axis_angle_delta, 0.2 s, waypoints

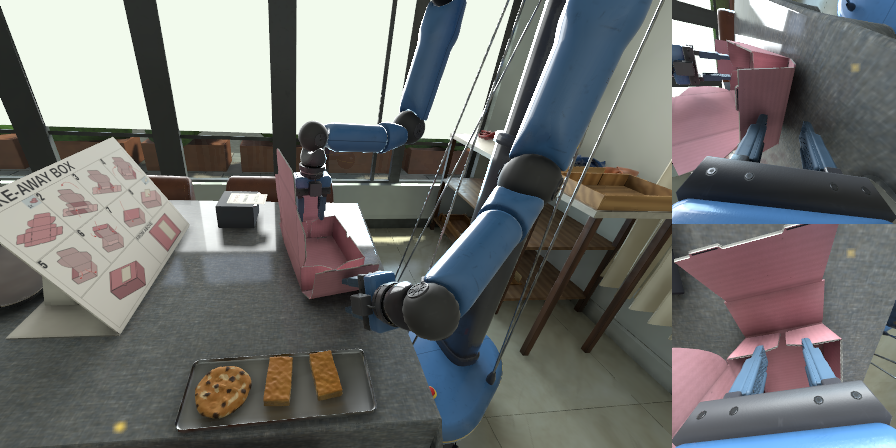R 447 -120 83, 1 0 -100, -100 -3 -1, 49. L 433 205 67, 17 -82 -55, -2 56 -83, 46. Base. Camera 626 643 489, -28 -83 -48, -96 28 7

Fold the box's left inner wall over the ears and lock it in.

right position: -0.1 0.0 -0.6; rotation: 0.24 0.96 0.12 0.4; gripper: 5.0
left position: 0.2 -3.0 1.3; rotation: -0.99 -0.14 0.00 1.1; gripper: 7.0
base: 0.0 0.0 0.0
